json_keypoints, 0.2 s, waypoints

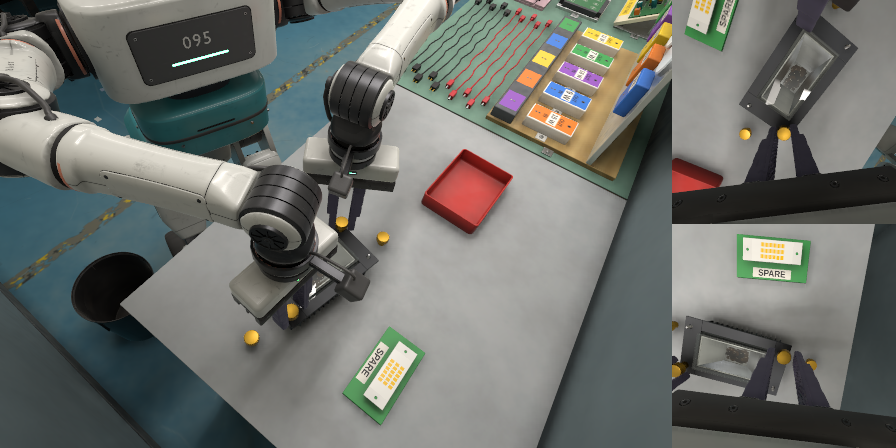R 580 -61 75, 0 0 -100, 29 -96 0, 30. L 484 90 76, 0 0 -100, -60 -80 0, 21. Base. Camera 763 -142 613, -43 34 -84, 53 85 7
{"right": {"points": [579.7, -61.4, 195.1, 572.3, -37.0, 75.2, 587.0, -85.3, 75.0]}, "left": {"points": [483.4, 89.7, 196.0, 471.4, 73.3, 75.9, 495.8, 106.1, 76.0]}, "base": [0.0, 0.0, 0.000]}

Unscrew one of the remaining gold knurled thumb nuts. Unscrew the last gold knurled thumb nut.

{"right": {"points": [579.5, -61.1, 195.1, 585.1, -36.2, 75.1, 574.3, -85.5, 75.0]}, "left": {"points": [483.4, 89.5, 195.9, 482.3, 79.7, 75.9, 484.8, 99.6, 75.9]}, "base": [0.1, 0.0, 0.000]}
